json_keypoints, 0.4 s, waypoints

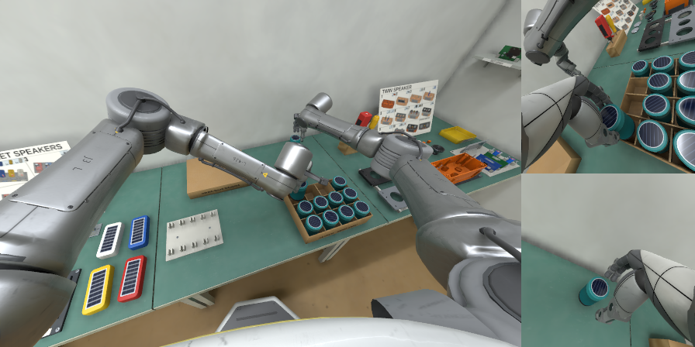R 855 -311 119, -1 1 -100, 100 -1 -1, 68, tips 12 9 134, 26 92 136, 8 93 136, -11 43 71. L 516 -212 148, 0 0 -100, -82 57 0, 49, tips 13 -16 134, 26 -82 136, 6 -82 136, -12 -47 60. Base. Camera 136 -13 651, 66 -9 -74, -14 -99 0
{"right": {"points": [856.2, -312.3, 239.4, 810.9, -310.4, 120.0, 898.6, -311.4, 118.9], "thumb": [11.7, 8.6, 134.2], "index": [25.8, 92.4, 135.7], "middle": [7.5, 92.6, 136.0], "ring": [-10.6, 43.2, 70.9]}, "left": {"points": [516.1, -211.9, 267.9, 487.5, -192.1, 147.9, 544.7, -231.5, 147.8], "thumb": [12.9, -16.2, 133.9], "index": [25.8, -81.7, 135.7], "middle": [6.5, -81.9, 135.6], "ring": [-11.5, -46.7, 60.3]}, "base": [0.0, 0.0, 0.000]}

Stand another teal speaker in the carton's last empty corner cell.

{"right": {"points": [875.2, -305.0, 229.9, 831.8, -301.4, 109.9, 918.7, -308.5, 109.9], "thumb": [11.7, 8.8, 134.2], "index": [25.8, 92.6, 135.7], "middle": [7.5, 91.9, 136.0], "ring": [-10.7, 43.5, 70.5]}, "left": {"points": [516.3, -211.9, 268.4, 493.7, -196.4, 148.4, 538.6, -227.3, 148.3], "thumb": [13.0, -34.2, 130.9], "index": [24.6, -72.7, 134.4], "middle": [6.5, -73.0, 133.0], "ring": [-11.5, -46.8, 60.3]}, "base": [0.1, 0.2, -0.001]}
